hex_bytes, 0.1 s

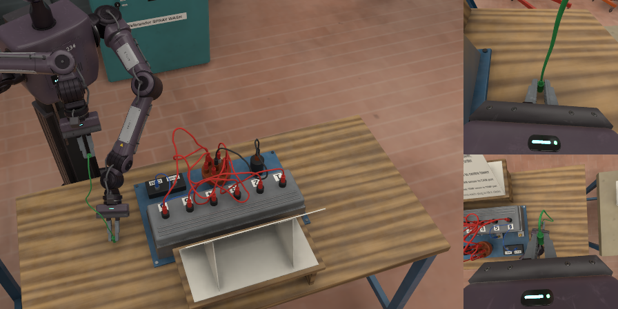R -427 1158 1001, 11 94 -33, -95 1 -31, 12. L -412 1565 950, 4 63 -78, -100 -2 -6, 12. Base. Camera 1590, 1 76 65, 100 -1 0

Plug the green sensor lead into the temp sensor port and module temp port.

800800800800800800FFF80D8007E5800800800FFF800800800
